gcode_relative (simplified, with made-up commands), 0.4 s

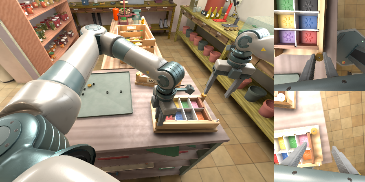R 685 -42 993, -1 0 -100, 33 -94 0, 84. L 427 133 931, 0 0 -100, -70 -71 0, 26. Base. Head 34 45. Camera 123 47 1420, 58 40 -71, 56 -83 0

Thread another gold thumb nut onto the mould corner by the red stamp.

T1 G91 G1 X19.0 Y25.7 Z-24.5 A-0.1 B0.3 C1.8 S77.8
T2 G91 G1 X0.1 Y0.5 Z-0.1 A0.0 B0.0 C-45.1 S21.7
